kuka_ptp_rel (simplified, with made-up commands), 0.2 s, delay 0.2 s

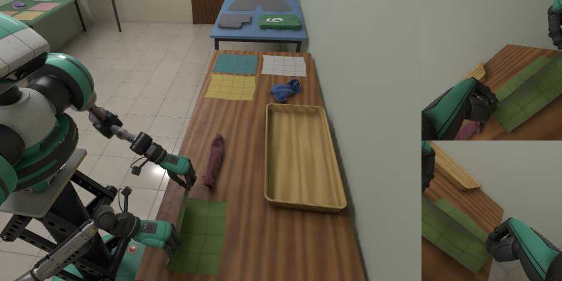R joints 8 39 -34 129 0 -67 46, 442 -124 886, 25 4 -97, 96 11 25, 0, tips 16 45 122, 22 56 126, 4 55 124, -12 50 122, -28 53 109. L joints 3 25 -30 128 -7 -70 36, 439 100 885, 24 -2 -97, -97 9 -24, 0, tips 16 -47 121, 23 -55 126, 5 -53 124, -12 -49 122, -28 -52 110. Torso joints 300. Base. Camera 654 -532 1680, -14 74 -66, 99 15 -3

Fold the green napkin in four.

R: PTP_REL {A1 2.33, A2 -1.31, A3 -0.11, A4 -3.17, A5 1.45, A6 0.48, A7 -1.31}
L: PTP_REL {A1 2.41, A2 -1.13, A3 0.05, A4 -3.22, A5 1.16, A6 0.45, A7 -0.89}
